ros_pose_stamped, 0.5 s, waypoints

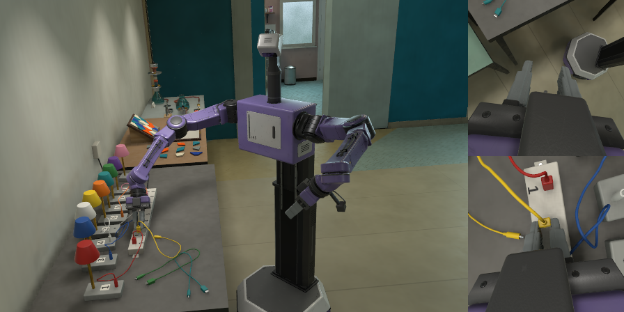R 704 -200 883, 38 43 -82, 75 -66 0, 16. L 526 466 1118, 6 -64 -77, -99 -15 5, 40. Base. Camera 1472 1162 1757, -66 -66 -36, -70 71 -4
right_pose: {position: {x: 0.7039, y: -0.1998, z: 0.8829}, orientation: {x: -0.868, y: -0.395, z: -0.274, w: 0.126}}
right_gripper: {position: 0.0158}
left_pose: {position: {x: 0.5264, y: 0.4659, z: 1.1176}, orientation: {x: 0.719, y: -0.605, z: 0.244, w: 0.240}}
left_gripper: {position: 0.0401}
base: {forward: 0.0000, left: 0.0000, turn_left: 0.000}

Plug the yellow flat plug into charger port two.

right_pose: {position: {x: 0.7124, y: -0.2064, z: 0.8858}, orientation: {x: -0.868, y: -0.395, z: -0.274, w: 0.125}}
right_gripper: {position: 0.0002}
left_pose: {position: {x: 0.5265, y: 0.4660, z: 1.1176}, orientation: {x: 0.718, y: -0.605, z: 0.244, w: 0.240}}
